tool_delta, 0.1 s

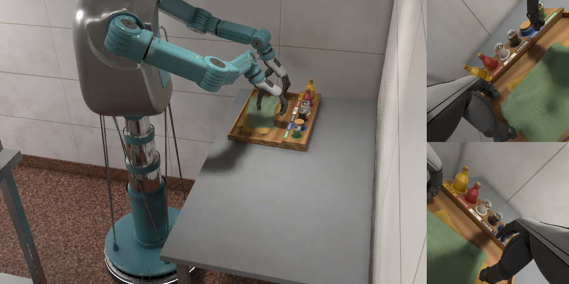R 186 1056 1750, -5 100 2, 96 5 -27, 74, tips 15 3 124, 21 91 126, 5 92 125. L 214 1077 1957, -21 97 11, -93 -23 28, 73, tips 15 -3 125, 21 -91 125, 4 -91 125. Base. Camera 1147, -2 57 82, 100 3 0

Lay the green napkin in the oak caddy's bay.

R484471478496500500499t500500500i500499500m499499500 L493519493496495498500t500501500i500500500m500500500 B500500500
